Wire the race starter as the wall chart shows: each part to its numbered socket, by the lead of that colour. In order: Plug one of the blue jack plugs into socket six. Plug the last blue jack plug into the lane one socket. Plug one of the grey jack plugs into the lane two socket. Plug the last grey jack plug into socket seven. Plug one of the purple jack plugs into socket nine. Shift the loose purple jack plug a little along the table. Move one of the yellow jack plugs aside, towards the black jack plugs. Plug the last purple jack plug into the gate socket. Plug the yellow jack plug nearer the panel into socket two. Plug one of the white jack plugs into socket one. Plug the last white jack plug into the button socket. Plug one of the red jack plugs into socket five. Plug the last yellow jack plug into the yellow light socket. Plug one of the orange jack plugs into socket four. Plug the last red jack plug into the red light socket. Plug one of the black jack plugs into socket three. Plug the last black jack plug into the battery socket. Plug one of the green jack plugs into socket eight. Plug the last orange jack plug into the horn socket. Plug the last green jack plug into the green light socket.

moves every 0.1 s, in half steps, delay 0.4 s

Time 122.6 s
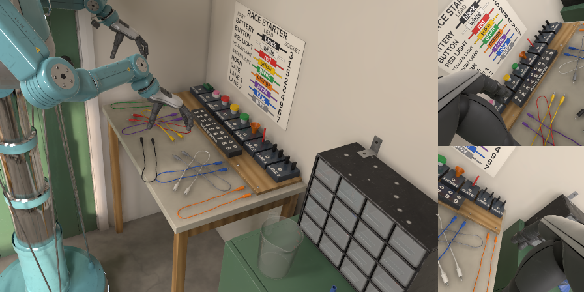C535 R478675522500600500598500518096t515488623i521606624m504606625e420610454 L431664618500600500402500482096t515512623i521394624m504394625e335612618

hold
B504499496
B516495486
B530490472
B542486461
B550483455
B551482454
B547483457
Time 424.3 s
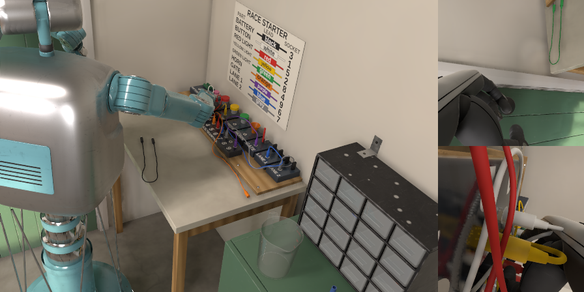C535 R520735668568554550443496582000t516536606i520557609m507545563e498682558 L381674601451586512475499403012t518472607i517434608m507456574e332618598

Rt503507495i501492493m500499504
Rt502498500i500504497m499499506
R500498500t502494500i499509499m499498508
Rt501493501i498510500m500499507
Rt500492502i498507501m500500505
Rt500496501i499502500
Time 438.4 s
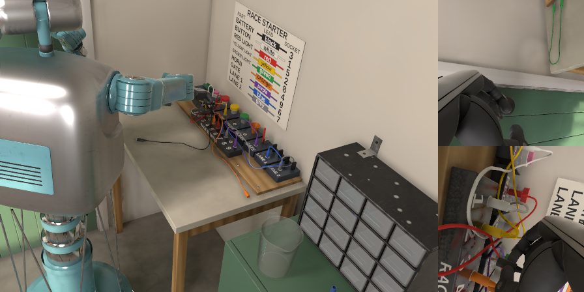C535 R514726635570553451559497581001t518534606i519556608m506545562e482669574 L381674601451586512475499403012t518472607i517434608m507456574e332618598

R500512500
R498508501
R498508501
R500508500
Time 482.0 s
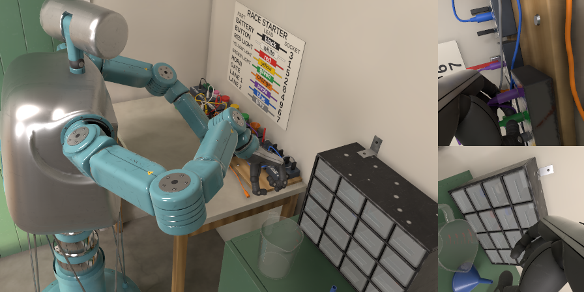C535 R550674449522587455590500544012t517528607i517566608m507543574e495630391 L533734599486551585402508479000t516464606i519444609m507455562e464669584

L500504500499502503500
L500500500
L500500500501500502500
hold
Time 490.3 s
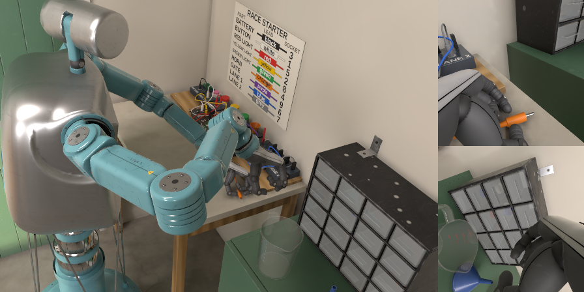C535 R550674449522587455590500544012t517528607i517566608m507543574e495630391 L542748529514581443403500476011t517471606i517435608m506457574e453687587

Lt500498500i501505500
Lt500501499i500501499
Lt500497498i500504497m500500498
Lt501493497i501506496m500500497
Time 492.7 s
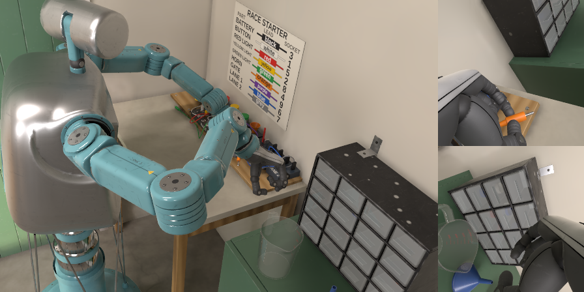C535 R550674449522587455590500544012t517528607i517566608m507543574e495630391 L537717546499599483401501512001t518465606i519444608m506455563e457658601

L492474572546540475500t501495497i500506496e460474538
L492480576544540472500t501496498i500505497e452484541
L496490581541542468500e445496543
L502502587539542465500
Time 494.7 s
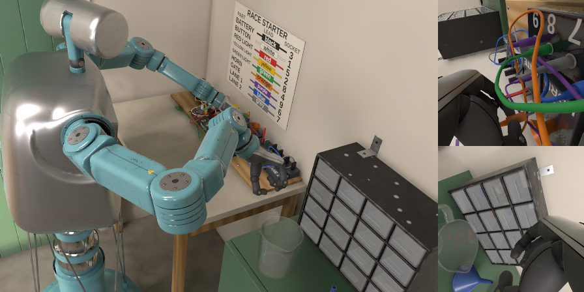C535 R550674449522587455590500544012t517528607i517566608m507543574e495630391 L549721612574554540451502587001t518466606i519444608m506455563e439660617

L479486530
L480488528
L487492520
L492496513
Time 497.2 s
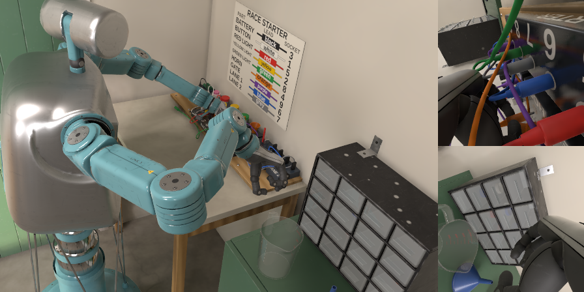C535 R550674449522587455590500544012t517528607i517566608m507543574e495630391 L548728614580549534458507590001t518466606i519444608m506455563e439669614

L500504500
L500508500
L500510500
L500510500
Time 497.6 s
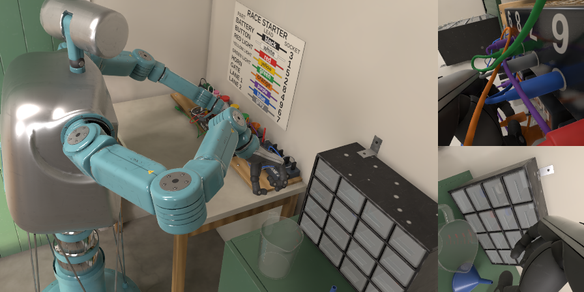C535 R550674449522587455590500544012t517528607i517566608m507543574e495630391 L551728613580549534458507590001t518465606i519444608m506455563e441669612

L498512501t501493497i502507496
L498516501t501492496i502508495
L498516501t502491496i502510495
Lt502490496i501511494
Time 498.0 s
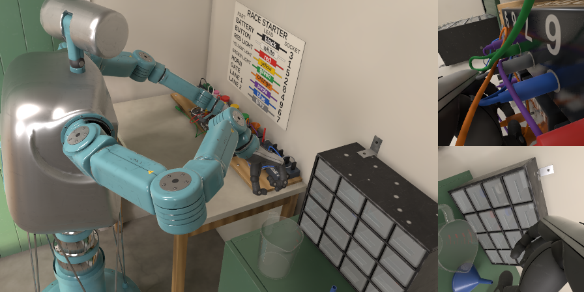C535 R550674449522587455590500544012t517528607i517566608m507543574e495630391 L551730613580549534458507590001t518465606i519444608m506455563e442670611

Lt503489495i502512493
Lt503488494i503513492
hold
hold
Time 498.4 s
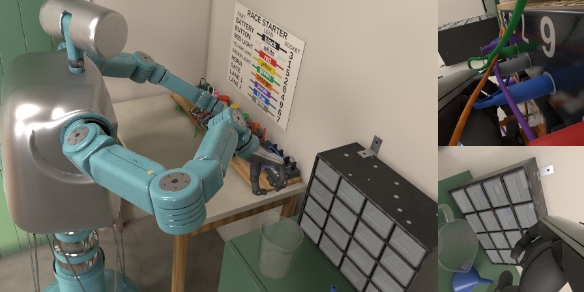C535 R550674449522587455590500544012t517528607i517566608m507543574e495630391 L551730613581549533458507590001t516465606i519444609m506455563e442671611

hold
hold
L498518501t503486493i503515491
L497522502t503485492i503516490
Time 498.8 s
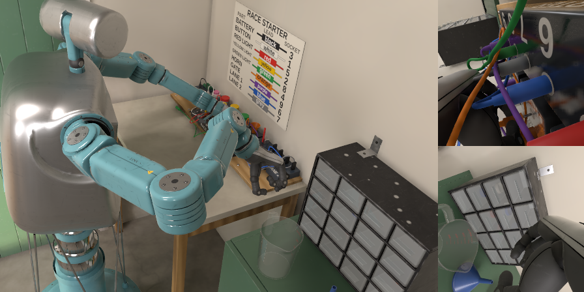C535 R550674449522587455590500544012t517528607i517566608m507543574e495630391 L551730613580549534458507590000t516465606i518444609m506455563e442671611

L494528502
L497532502
L495532503t505485492i503517489
L495532503
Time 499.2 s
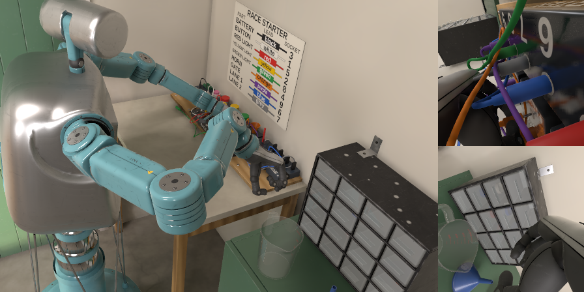C535 R550674449522587455590500544012t517528607i517566608m507543574e495630391 L551730613581549534458507590000t516465606i518444609m506455563e442671610

L495532503
L495530503
L495528503
L494522506
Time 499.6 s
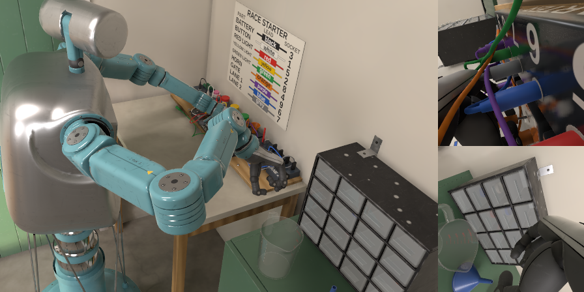C535 R550674449522587455590500544012t517528607i517566608m507543574e495630391 L551733612581549533458508590000t514464605i519444609m506455563e443673609

L495510508
L497500507
L499498506
hold
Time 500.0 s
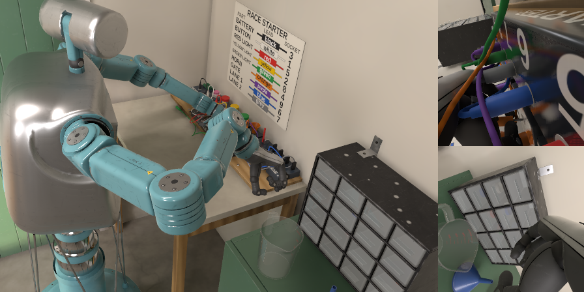C535 R550674449522587455590500544012t517528607i517566608m507543574e495630391 L551734612580549533458508590000t514464606i518444609m506455562e443674608

hold
L498502501
hold
L498500501
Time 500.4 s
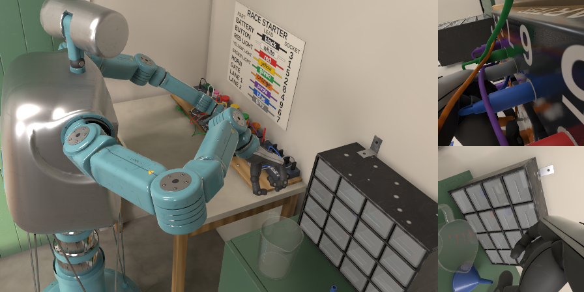C535 R550674449522587455590500544012t517528607i517566608m507543574e495630391 L551734613580550534457507590000t515465606i519445609m506455562e443673609

L498498501
Lt503489495i502510493m500500502
Lt502498499i500499497m500501507
Lt502505501i499491499m500500507
Lt502507501i499491499m500501505
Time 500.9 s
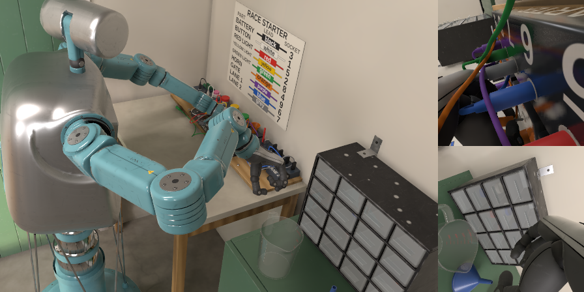C535 R550674449522587455590500544012t517528607i517566608m507543574e495630391 L551733613580550534457507590000t515465606i519445609m506455562e443673609

Lt501508502i499492500m500500502
Lt501505500i500497500m500500502
Lm500500504
L500498500500502500500t500501499
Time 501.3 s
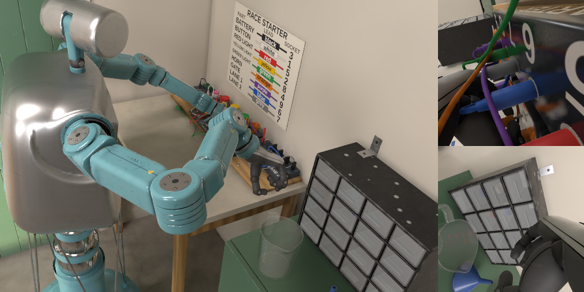C535 R550674449522587455590500544012t517528607i517566608m507543574e495630391 L551733613580550534457507590005t517467606i518439607m506456569e443672610

L504482499504502509500i500501500
L506468501506502517500m500500501
L504472502504500514500t500499500
Lt500498500
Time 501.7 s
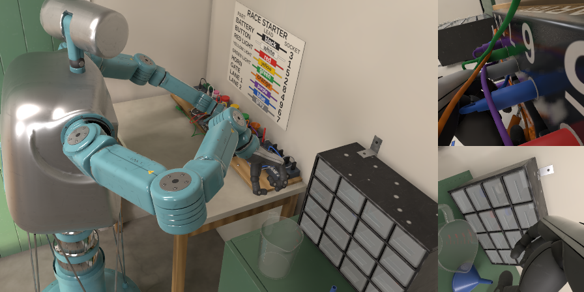C535 R550674449522587455590500544012t517528607i517566608m507543574e495630391 L551733613580550534457507590013t518473607i518434607m506456573e443673610

hold
Lt500497500i500502500
Lt499495500i500504500
Li500505500
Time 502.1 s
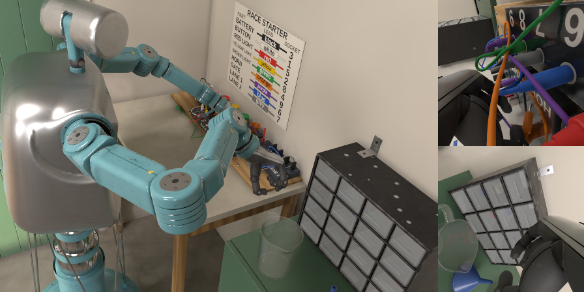C535 R550674449522587455590500544012t517528607i517566608m507543574e495630391 L551729613575556535457500590012t518473606i518435607m506456574e445664611

Lt500497500i501505500
Lt500498500i500505500
Lt500498500i500505500
Lt500498500i500505500
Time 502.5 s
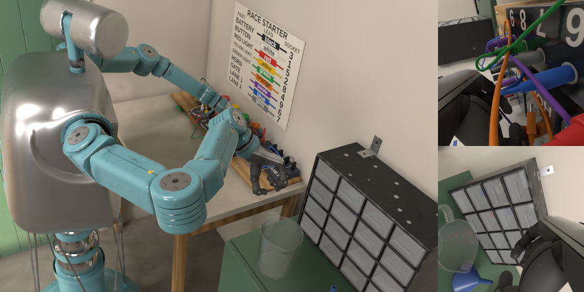C535 R550674449522587455590500544012t517528607i517566608m507543574e495630391 L551729613575556535457500591007t517469607i518437607m506456574e445664611

Lt500497500i500505500
Lt500497500i500505500
Lt500497500i500504500
L500502500t500497500i500502500
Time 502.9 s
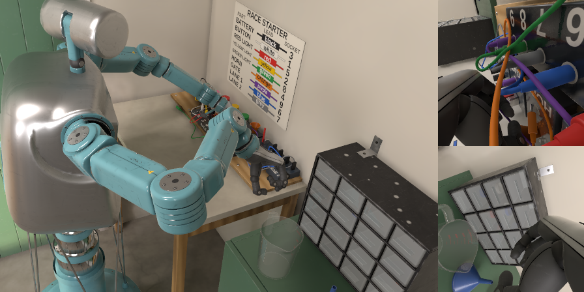C535 R550674449522587455590500544012t517528607i517566608m507543574e495630391 L551729613575556535457500591001t517466607i518443608m506456574e445664611

L497508499t500496500
L497516499t500495499
L497520499t500495499i501504498
L497520499t500495499
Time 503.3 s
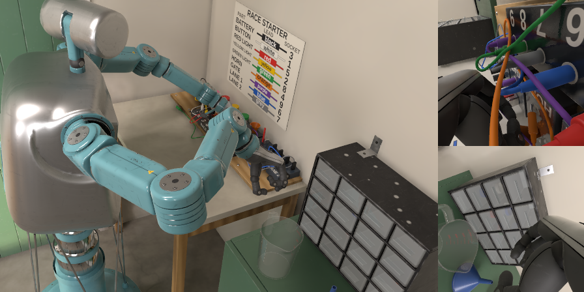C535 R550674449522587455590500544012t517528607i517566608m507543574e495630391 L551729613575556535457500591000t517462607i519448608m506456574e445664611

L497518499
L497516499t501494499
L499514498
L500512500t501497498i500503498
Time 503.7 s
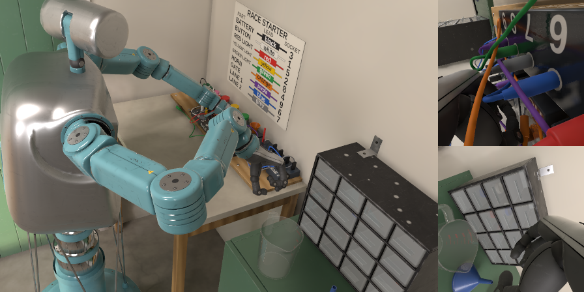C535 R550674449522587455590500544012t517528607i517566608m507543574e495630391 L551732613575556535457500590000t517459607i519448608m506456574e445666610

L498508501t501492495i501508495m500500498
L498502501t503487491i503513491m500500497
L503488501t503483488i504516488m500500497
L506476501m500500497
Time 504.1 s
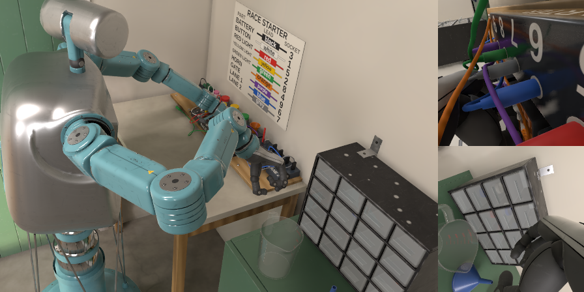C535 R550674449522587455590500544012t517528607i517566608m507543574e495630391 L550735613575556535457500590000t517458608i519448609m506456574e446668609

L503482501m500500497
L501492502m500500497
Lm500500497
Lm500500497
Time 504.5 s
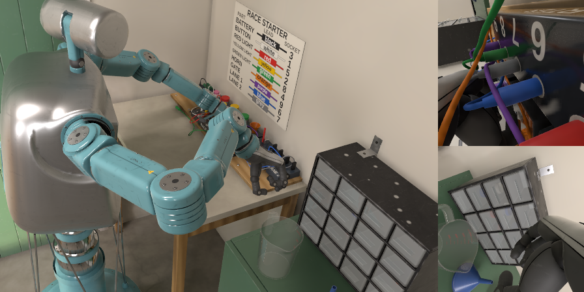C535 R550674449522587455590500544012t517528607i517566608m507543574e495630391 L551734613575556535457500590000t517458607i519449608m506456571e446668609

Lm500500497
Lm500500497
Lm500500497
Lm500499498
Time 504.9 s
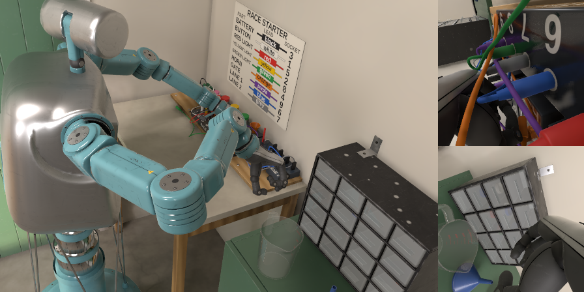C535 R550674449522587455590500544012t517528607i517566608m507543574e495630391 L551732613575556535457500590000t517458607i519449608m507456567e446667610

hold
hold
hold
hold
hold
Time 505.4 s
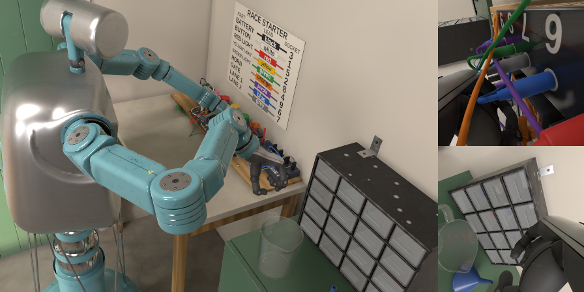C535 R550674449522587455590500544012t517528607i517566608m507543574e495630391 L551732613575556535457500591000t517458607i519449608m507455563e446667610

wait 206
Lt503486490i503513490m500500501
Lt502497495i501502495m500500502
Lt501509499i499490499m500500506
Lt500513500i498486500m500501506
Lt500513502
Lt500508502m500500503
Lt500503500i500497500m500501505
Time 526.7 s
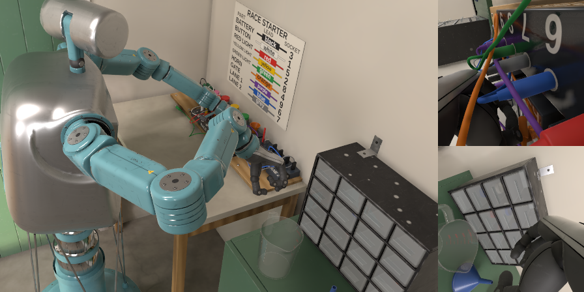C535 R550674449522587455590500544012t517528607i517566608m507543574e495630391 L551732613575556535457500591000t517458606i519448607m507455564e446667610

hold
L499498498
L495494496
L487486494i500500501
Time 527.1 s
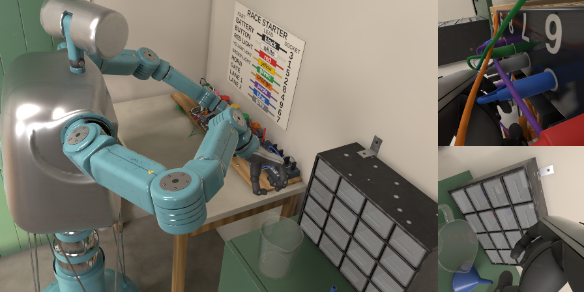C535 R550674449522587455590500544012t517528607i517566608m507543574e495630391 L551732613575556535457500591011t518471607i517435607m507456570e446667610

L480476491
L480466491
L483454492
L487444494i500501499
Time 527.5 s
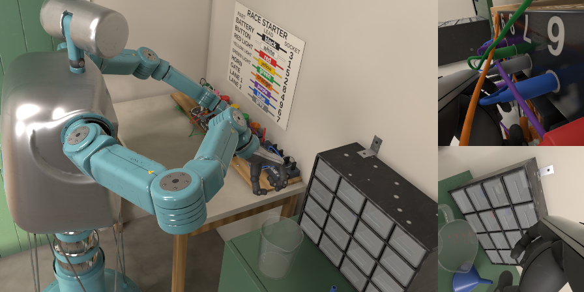C535 R550674449522587455590500544012t517528607i517566608m507543574e495630391 L551732613575556535457500590012t518472606i518433607m507457574e445666610

L493436497
L498430501
L500424500
L500430500
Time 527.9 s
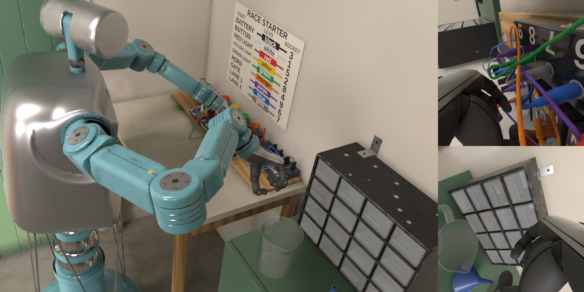C535 R550674449522587455590500544012t517528607i517566608m507543574e495630391 L547724611575556535457500590012t518472606i518433608m507457574e440660616

L500452500
L501474502
hold
hold
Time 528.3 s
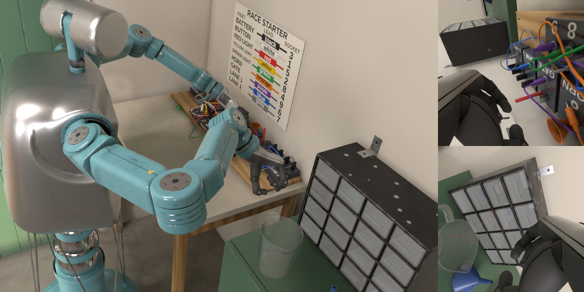C535 R550674449522587455590500544012t517528607i517566608m507543574e495630391 L546709611575556535457500591012t518472606i518434607m507457574e437648620

hold
hold
Lt500503504i499496506
Lt500513514i497484515
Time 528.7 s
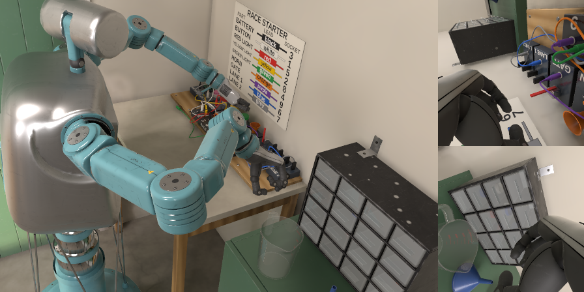C535 R550674449522587455590500544012t517528607i517566608m507543574e495630391 L546702611575556535457500590012t518472606i518434607m507457574e437641620

Lt500525517i497470516
Lt499533512i499468508
Lt500526504
Lt498514499i501491499
Lt498506498
hold
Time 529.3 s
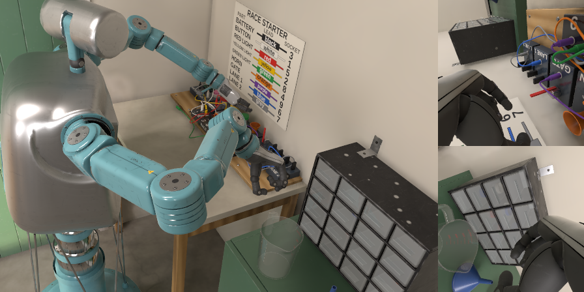C535 R550674449522587455590500544012t517528607i517566608m507543574e495630391 L546702611575556535457500591034t518485620i514416623m507457574e437641620

Lt499494501i500502501
L499502503499498503500t500488501i500507501
L497504507498496504500t500484501i500512501
L496508512495492510500t500487500i500512500
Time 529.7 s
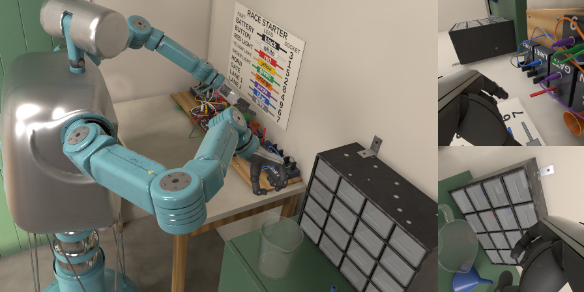C535 R550674449522587455590500544012t517528607i517566608m507543574e495630391 L546702611575556535457500591070t516511623i515394624m507457574e437641620

L496512519493488514500t500487500i500512500
L497514521490486518500t500486500i500512500
L495516522489484519500t500485500i500513500
L495514522489484519500t500489500i500512500
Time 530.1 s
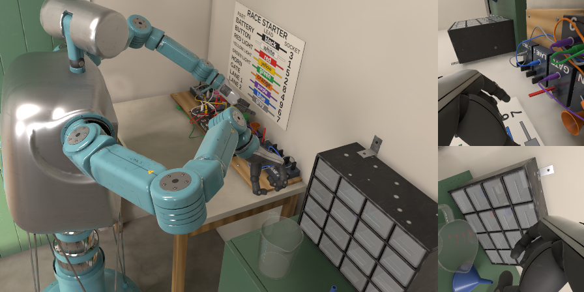C535 R550674449522587455590500544012t517528607i517566608m507543574e495630391 L545703611574557536456500590055t515500624i515404625m507457574e437641620

L495518522488484518500t500491500i500512500
L496520524488482518500t500492500i500511500
L495522525489484517500t500496499i500506499m500500499
L495524522490486514500t500501500i500502500m500499500
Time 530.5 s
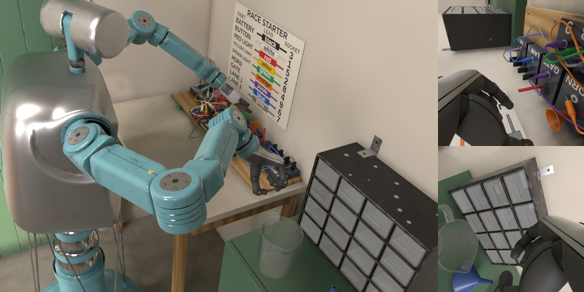C535 R550674449522587455590500544012t517528607i517566608m507543574e495630391 L544706616562568538447500585030t515483624i515420625m507457574e442635616

L495526518492488513500t500501500
L498520511494492509500t500491498i501510498m500500499e504520499
L498514504t500499500i500502500m500500501
L499508503t500497499i500504499m499500500
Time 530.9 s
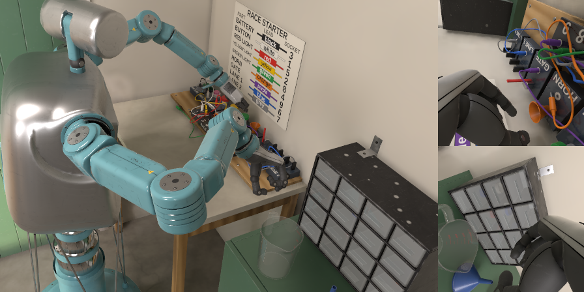C535 R550674449522587455590500544012t517528607i517566608m507543574e495630391 L543711621548579538438500578013t515473624i515433625m507457574e447633612

L500502500t501491498i501509498m500500498
Lt500501500i500499500m499500500
Lt500497500i500503500m500500499
L500502500t499506502i499493502m500500502
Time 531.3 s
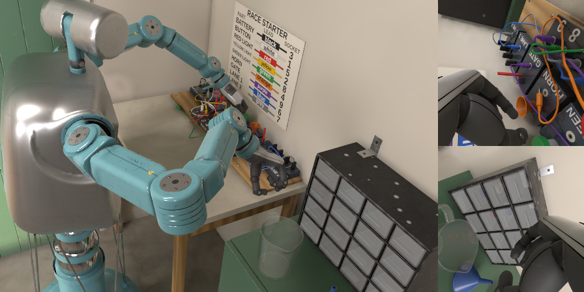C535 R550674449522587455590500544012t517528607i517566608m507543574e495630391 L542715624541584537433500574007t515470623i516438624m507457573e448637612

L500508500
L501514502
L503522501e498528504
L503530501
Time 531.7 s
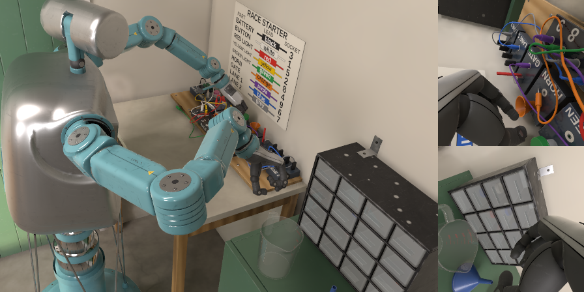C535 R550674449522587455590500544012t517528607i517566608m507543574e495630391 L542716624541583537433500574005t515468623i516440624m506456573e448637612

L502536503
L505534504
L504532502e499540498
L503530501e499538498
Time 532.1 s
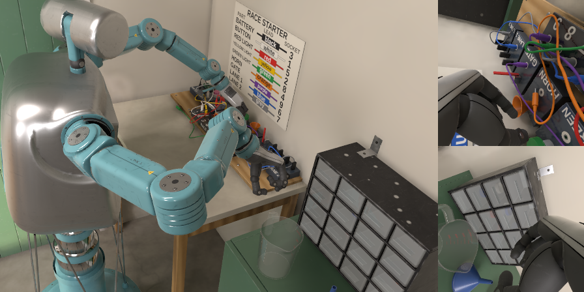C535 R550674449522587455590500544012t517528607i517566608m507543574e495630391 L542719624541584537433500574010t515471624i515436625m506456575e449641612

L501524504e501526497
L501516502e502516496
Le502508499
hold
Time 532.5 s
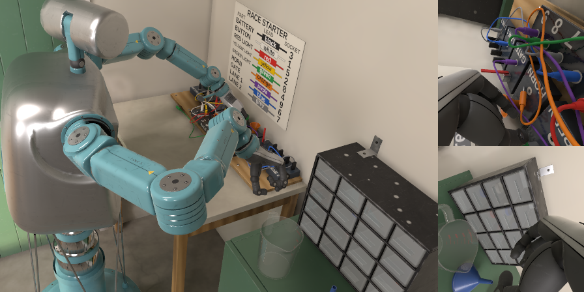C535 R550674449522587455590500544012t517528607i517566608m507543574e495630391 L543726624541584537433500574011t515472624i515436625m506456575e449649611

hold
Lt500496500i500503500
Lt500494500i500505500
Li500505500
